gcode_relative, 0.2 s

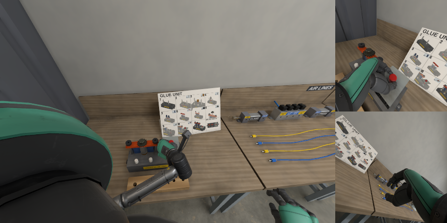R 365 -168 184, 70 11 -71, 65 31 69, 19, tips 15 30 124, 24 64 125, 6 64 125, -10 40 66, -22 39 59. L 390 246 146, 71 11 -70, 16 -99 0, 10, tips 15 -30 124, 16 -65 125, 6 -45 63, -10 -42 56, -22 -42 51. Base. Head 34 40. Camera 73 48 667, 63 44 -64, 56 -83 0

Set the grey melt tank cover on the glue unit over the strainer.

T1 G91 G1 X0.0 Y0.0 Z0.0 A0.0 B0.0 C0.0 S19.8
T2 G91 G1 X-0.3 Y-3.8 Z-18.5 A0.0 B0.3 C0.2 S0.0
T2 M100 (ring) 0.5 -1.1 -1.2
